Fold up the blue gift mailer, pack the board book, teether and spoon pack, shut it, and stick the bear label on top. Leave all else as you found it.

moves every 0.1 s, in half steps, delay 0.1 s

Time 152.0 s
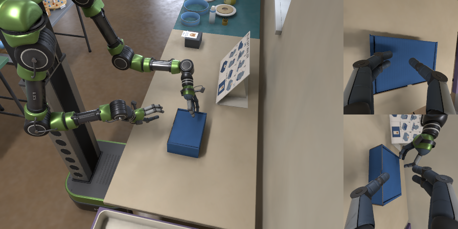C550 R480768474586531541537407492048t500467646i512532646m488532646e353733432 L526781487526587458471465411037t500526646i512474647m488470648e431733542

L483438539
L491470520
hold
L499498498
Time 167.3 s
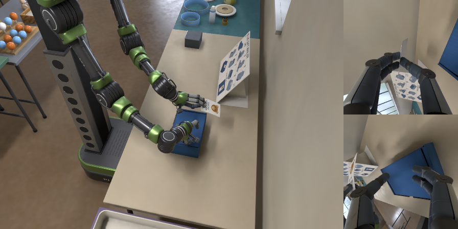C550 R523778450539579547449561440048t500467646i512532646m488532646e426726467 L532762480597525492477595521000t500504644i512493646m488493645e442720556

L387574465463518476500
L422554483473514486500
L462526495
hold
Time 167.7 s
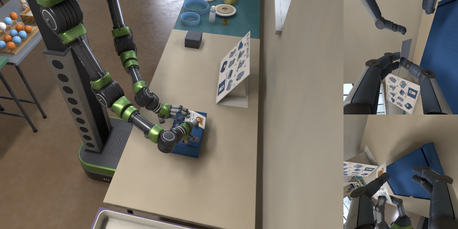C550 R523778450539579547449561440048t500467646i512532646m488532646e426726467 L515772473598508480492600503000t500504644i512493646m488493645e432726561

hold
hold
hold
hold
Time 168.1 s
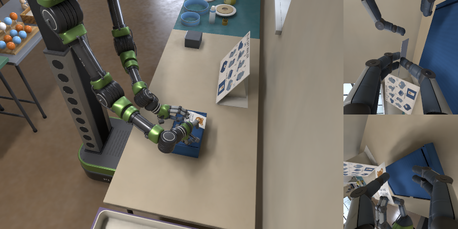C550 R523778450539579547449561440048t500467646i512532646m488532646e426726467 L515773473598508480492600502000t500504644i512493646m488493645e431727562

R497496505 L498498504
R497496505 L499496506
hold
hold
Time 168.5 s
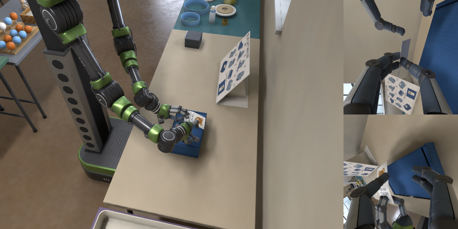C550 R523778451539579547449561440048t500467646i512532646m488532646e426726467 L515773473598508480492600502000t500504644i512493646m488493645e431727562

L498498504
hold
hold
R499498511502504499500 L493522503501502507500
R501500520502506499500 L487542506501506514500
